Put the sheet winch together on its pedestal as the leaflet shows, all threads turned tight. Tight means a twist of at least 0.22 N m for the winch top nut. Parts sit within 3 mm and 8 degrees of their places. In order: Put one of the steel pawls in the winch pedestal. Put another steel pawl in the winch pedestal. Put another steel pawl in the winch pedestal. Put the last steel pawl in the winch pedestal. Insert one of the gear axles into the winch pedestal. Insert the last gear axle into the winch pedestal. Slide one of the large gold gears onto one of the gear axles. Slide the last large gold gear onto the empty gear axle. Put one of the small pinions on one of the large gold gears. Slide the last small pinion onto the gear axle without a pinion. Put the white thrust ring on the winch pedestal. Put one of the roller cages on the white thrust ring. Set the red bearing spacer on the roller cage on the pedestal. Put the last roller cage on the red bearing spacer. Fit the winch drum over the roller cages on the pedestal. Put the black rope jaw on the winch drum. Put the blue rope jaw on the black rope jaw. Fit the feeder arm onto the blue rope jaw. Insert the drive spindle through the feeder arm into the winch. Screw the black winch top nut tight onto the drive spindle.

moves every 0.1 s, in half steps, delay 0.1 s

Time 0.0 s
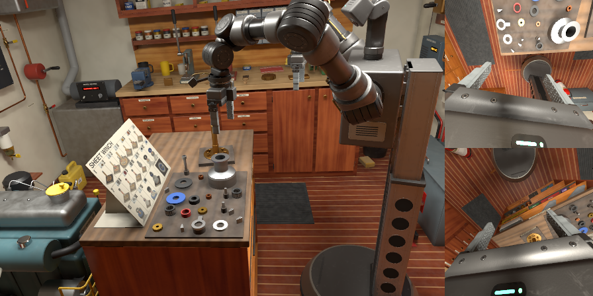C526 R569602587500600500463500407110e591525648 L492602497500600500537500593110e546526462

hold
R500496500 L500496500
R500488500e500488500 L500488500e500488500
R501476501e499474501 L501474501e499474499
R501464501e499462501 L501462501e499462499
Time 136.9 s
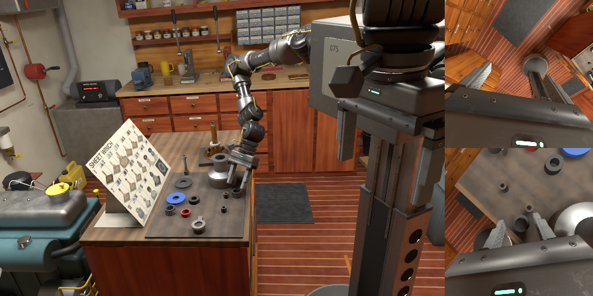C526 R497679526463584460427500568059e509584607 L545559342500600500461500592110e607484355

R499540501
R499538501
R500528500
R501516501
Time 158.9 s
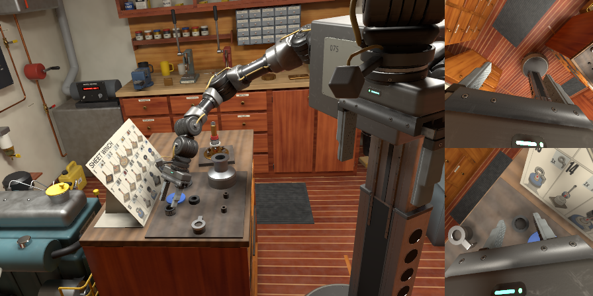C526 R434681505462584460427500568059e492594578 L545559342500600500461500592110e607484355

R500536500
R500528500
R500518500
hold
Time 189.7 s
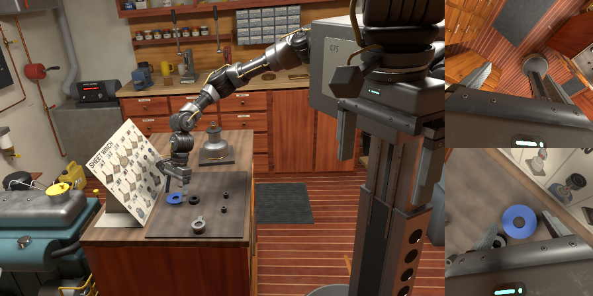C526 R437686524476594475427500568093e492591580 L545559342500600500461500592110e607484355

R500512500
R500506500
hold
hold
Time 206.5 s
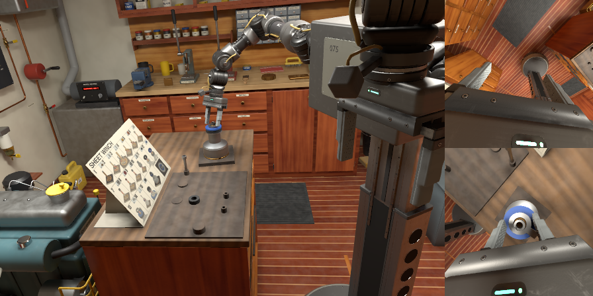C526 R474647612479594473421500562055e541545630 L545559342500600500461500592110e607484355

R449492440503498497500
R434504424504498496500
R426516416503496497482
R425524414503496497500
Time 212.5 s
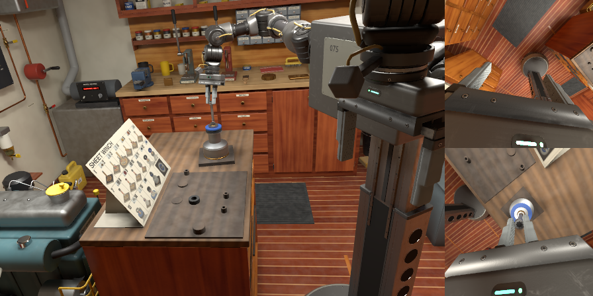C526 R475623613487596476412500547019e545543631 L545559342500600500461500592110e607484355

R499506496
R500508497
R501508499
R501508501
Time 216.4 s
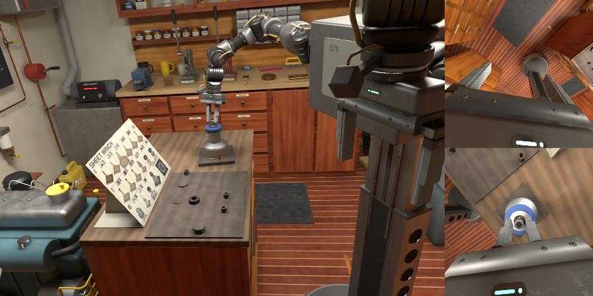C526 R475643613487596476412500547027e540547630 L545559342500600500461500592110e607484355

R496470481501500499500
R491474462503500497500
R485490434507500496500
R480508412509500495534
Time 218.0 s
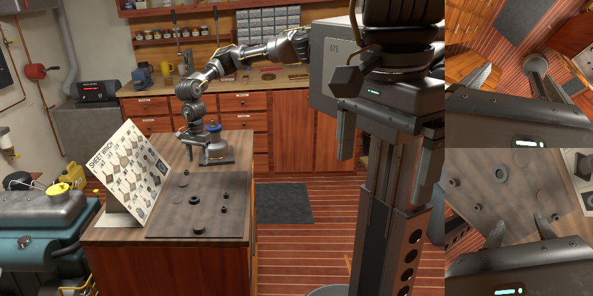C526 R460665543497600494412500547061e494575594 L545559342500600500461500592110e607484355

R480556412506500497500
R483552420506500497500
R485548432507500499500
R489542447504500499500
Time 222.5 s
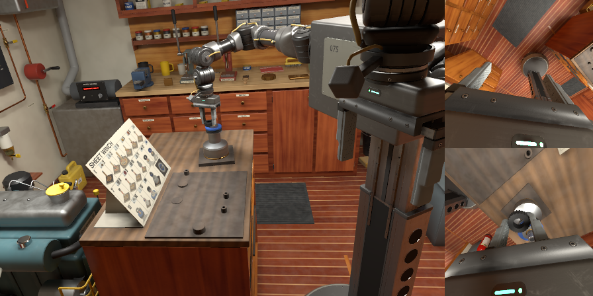C526 R474639602500600500412500547043e528552625 L545559342500600500461500592110e607484355

R515492560
R507504537
R504512519
R500510506
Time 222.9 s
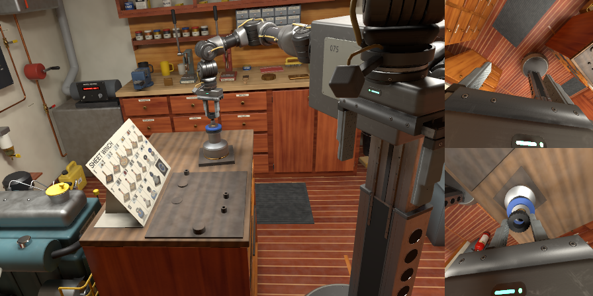C526 R476638614500600500412500547043e532551627 L545559342500600500461500592110e607484355

hold
R500500500
hold
hold
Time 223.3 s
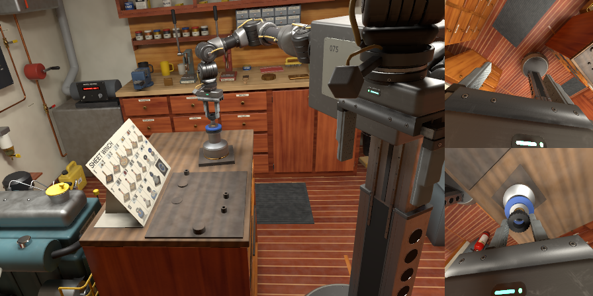C526 R476639614500600500412500547043e532551627 L545559342500600500461500592110e607484355

R500500500
R497504500
R497508500
R497510500
R500510500
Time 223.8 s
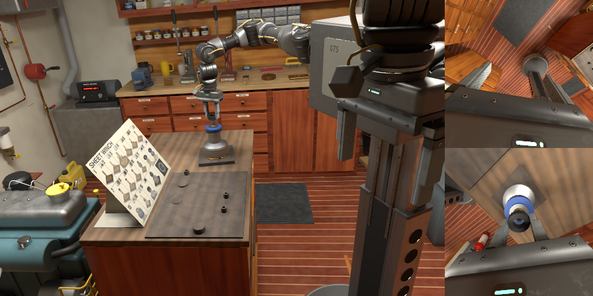C526 R476641614500600500412500547043e531551627 L545559342500600500461500592110e607484355

R500510500
R500510500
R500510500
R501510499
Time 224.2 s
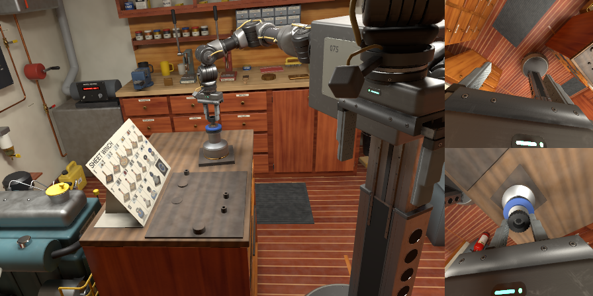C526 R476643614500600500412500547043e530552626 L545559342500600500461500592110e607484355

R503510500
R500510500
R500510500
R500510500
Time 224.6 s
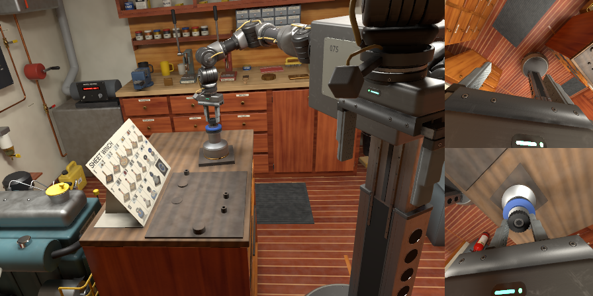C526 R476645614500600500412500547043e530552626 L545559342500600500461500592110e607484355

R500510500
R500508500
R500500500
hold
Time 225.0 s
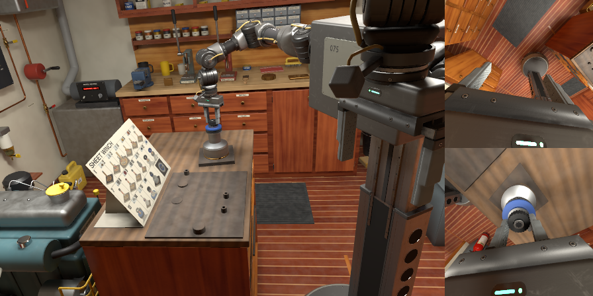C526 R476646614500600500412500547043e530552626 L545559342500600500461500592110e607484355

hold
hold
hold
hold
R500500500500538500500
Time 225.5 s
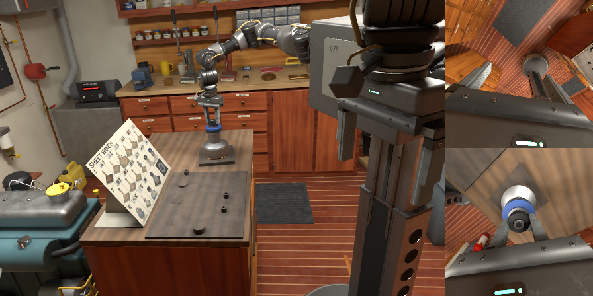C526 R476646614500600500412500547043e530552626 L545559342500600500461500592110e607484355

R500500500500578500500
R500500500500602500500
R500500500500610500500
R500500500500614500500
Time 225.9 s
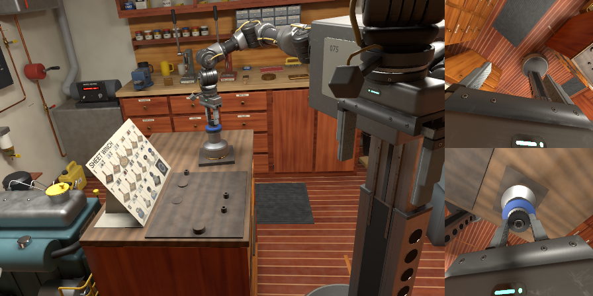C526 R476646614500600500451500587043e530552626 L545559342500600500461500592110e607484355

R500500500500614500500
R500500500500612500500
R500500500500616500500
R500500500500616500500
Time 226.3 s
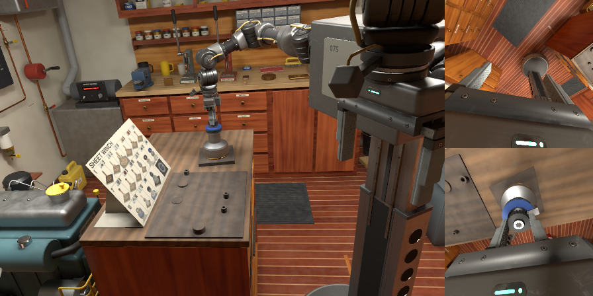C526 R476646614500600500531500595043e530552626 L545559342500600500461500592110e607484355

R500500500500616500500
R500500500500614500500
R500500500500614500500
R500500500500612500500
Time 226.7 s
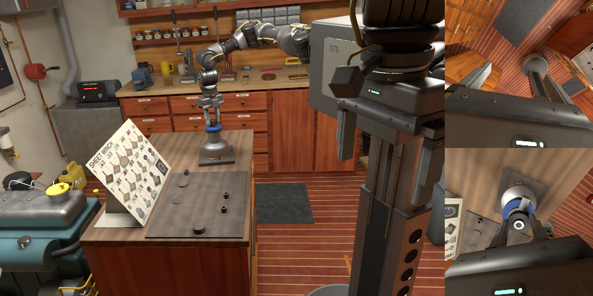C526 R476646614500600500592500540043e530552626 L545559342500600500461500592110e607484355

R500500500500614500500
R500500500500614500500
R500500500500616500500
R500500500500616500500
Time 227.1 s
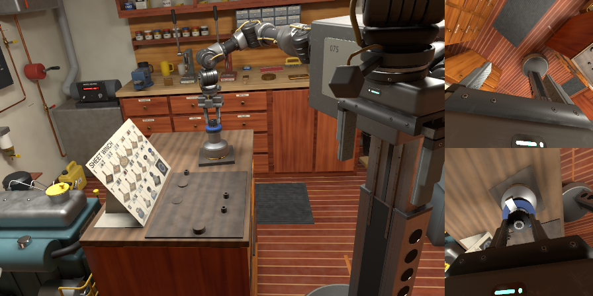C526 R476646614500600500591500459043e530552626 L545559342500600500461500592110e607484355

R500500500500614500500
R499500499500616500500e501508501 Le500500500
R499500499500616500500
R499500499500614500500
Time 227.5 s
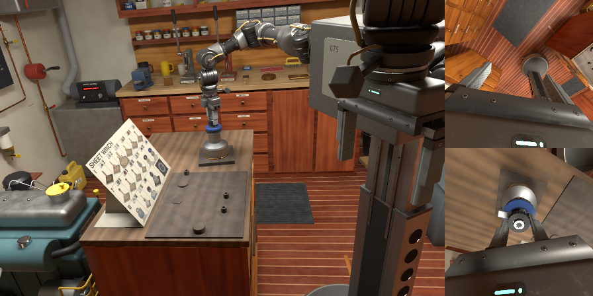C526 R476647614500600500530500405043e530553626 L545559342500600500461500592110e607484355

R500500500500614500500
R500500500500614500500
R500500500500612500500
R500500500500592500500
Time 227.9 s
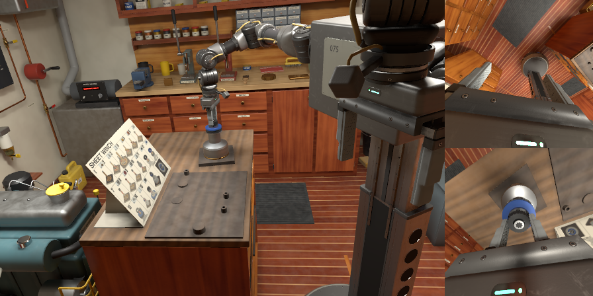C526 R476647614500600500450500413043e530553626 L545559342500600500461500592110e607484355

R500500500500566500511
R500500500500536500500
R500500500500514500500
hold
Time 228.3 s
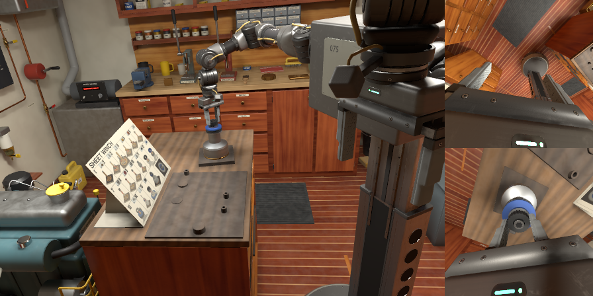C526 R476647614500600500420500441052e530553626 L545559342500600500461500592110e607484355

hold
hold
R500500500500460500500
R500500500500422500500
R500498500500400500500
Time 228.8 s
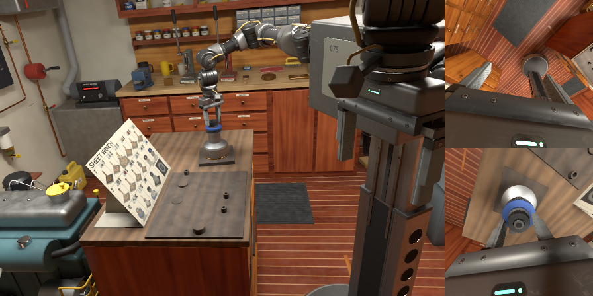C526 R476647614500600500432500426054e530553626 L545559342500600500461500592110e607484355

R500498500500392500500
R501500499500388500500
R499500499500386500500
R500500500500388500500
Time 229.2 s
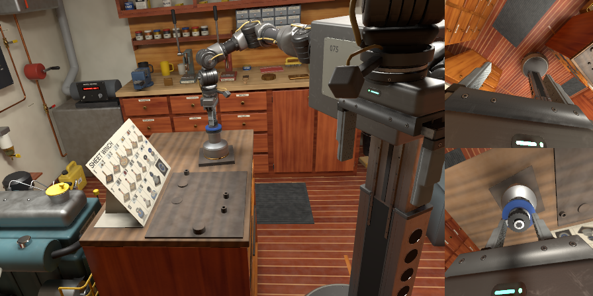C526 R476647614500600500504500400054e530552626 L545559342500600500461500592110e607484355

R500500500500388500500
R500500500500386500500
R501500499500388500500
R500500500501388501500
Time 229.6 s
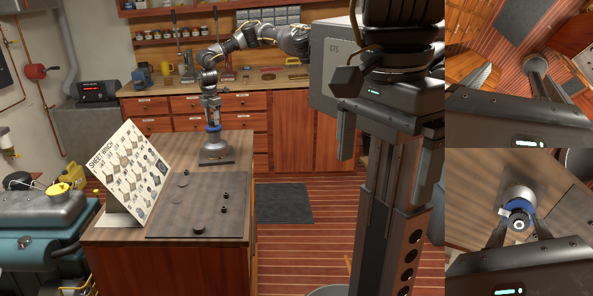C526 R476647614500600500576500435054e530552626 L545559342500600500461500592110e607484355

R501500501501388501500
R500498500500388500500e501506501 Le500500500
R500498500500388500500
R499500499500386500500
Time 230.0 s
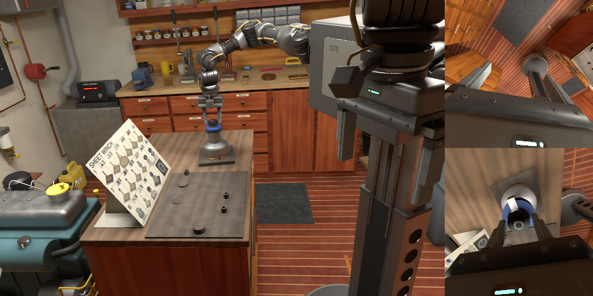C526 R476646614500600500599500511054e530553626 L545559342500600500461500592110e607484355

R503502500501388499500
R500500500500386500500
R500498500500388500500
R500500500500388500500
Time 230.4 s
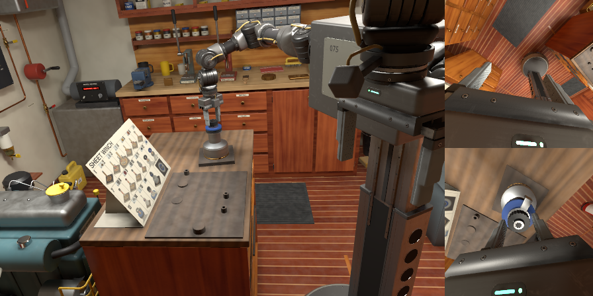C526 R476647614500600500559500581054e530552626 L545559342500600500461500592110e607484355

R500500500500386500500
R500500500500386500500
R500500500500388500500
R500500500500388500500
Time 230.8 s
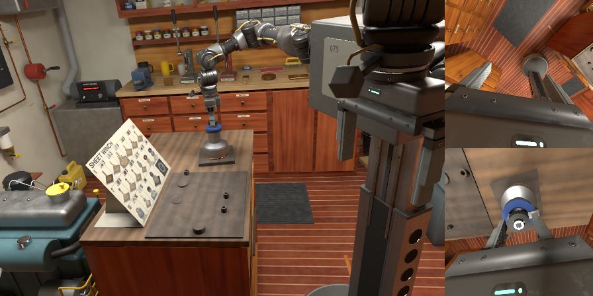C526 R476647614500600500481500598054e529552626 L545559342500600500461500592110e607484355

R500500500500388500500
R500498500500388500500
R501498499500392500500
R501500499500410500500
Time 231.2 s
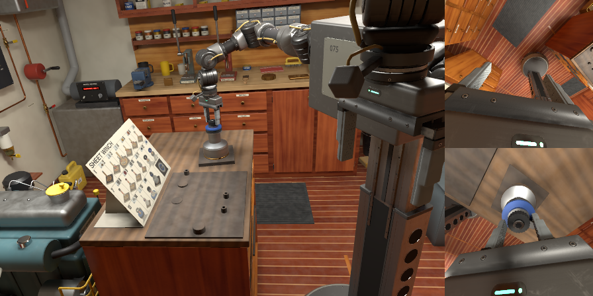C526 R476647614500600500415500553054e529552626 L545559342500600500461500592110e607484355

R500500500500434500500
R501500501500464500500
hold
R500500500
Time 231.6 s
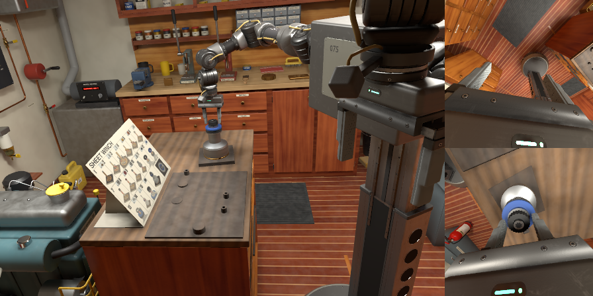C526 R476647614500600500401500515054e530551626 L545559342500600500461500592110e607484355

R500500500500500500483
hold
hold
hold
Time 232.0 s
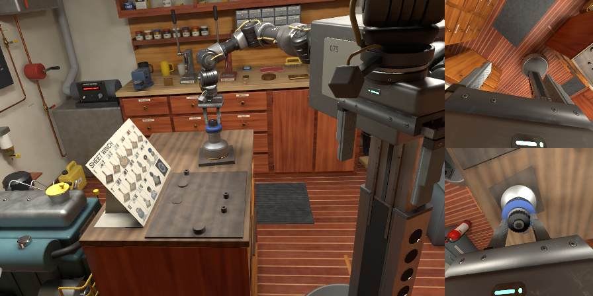C526 R476647614500600500401500515043e530552626 L545559342500600500461500592110e607484355

R500500500500508500500
R500500500500540500500
R500500500500574500500
R500500500500598500500
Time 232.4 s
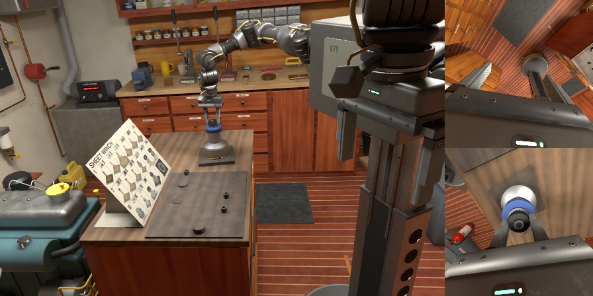C526 R476647614500600500406500533043e529552626 L545559342500600500461500592110e607484355

R500500500500608500500e503506500 Le500500500
R500500500500612500500
R500500500500612500500
R500500500500614500500
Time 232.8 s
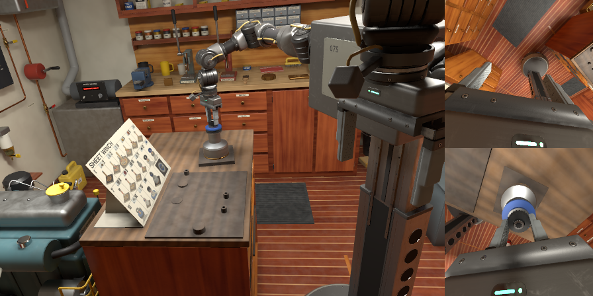C526 R476647614500600500457500590043e530552626 L545559342500600500461500592110e607484355

R500500500500612500500
R500500500500612500500
R500500500500614500500
R500500500501612501500
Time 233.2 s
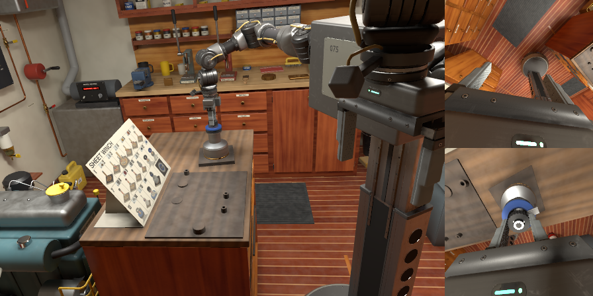C526 R476647614500600500537500593043e529552626 L545559342500600500461500592110e607484355

R500500500501612501500
R500500500500612500500
R500500500500612500500
R500500500500614500500
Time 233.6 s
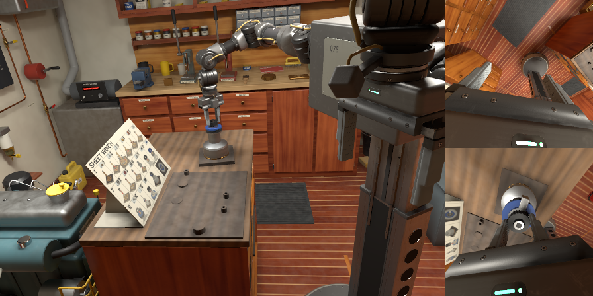C526 R476647614500600500593500536043e529552626 L545559342500600500461500592110e607484355

R500500500500614500500
R500500500500614500500
R500500500500612500500
R500500500500612500500
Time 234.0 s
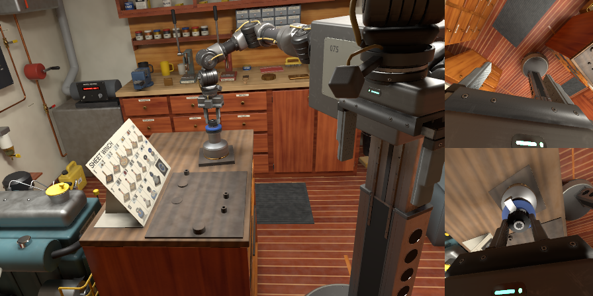C526 R476647614500600500590500456043e529552626 L545559342500600500461500592110e607484355

R499500499500612500500
R499500499500614500500e504506502 Le500500500
R500500500501614501500
R500500500500612500500
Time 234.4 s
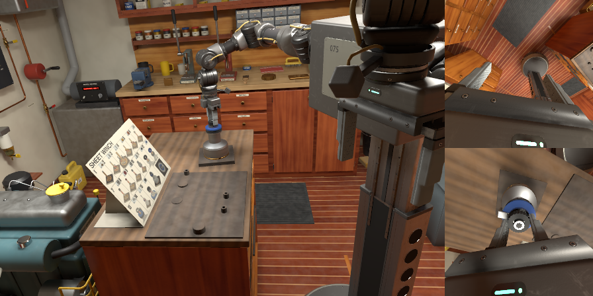C526 R476647614500600500519500402043e530553626 L545559342500600500461500592110e607484355

R500500500500612500500
R500500500501614501500
R500500500501610501500
R500500500500590500500
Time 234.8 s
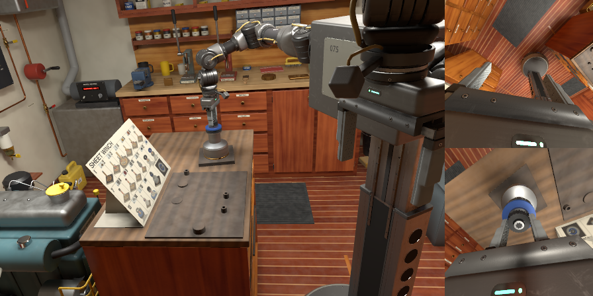C526 R476647614500600500450500414043e530553626 L545559342500600500461500592110e607484355

R500500500500566500511
R500500500500536500500
hold
hold
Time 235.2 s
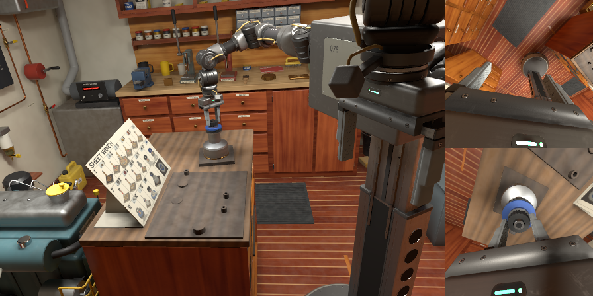C526 R476647614500600500420500441054e530553626 L545559342500600500461500592110e607484355

hold
hold
R500498500500462500500
R500498500500422500500
R500500500500400500500
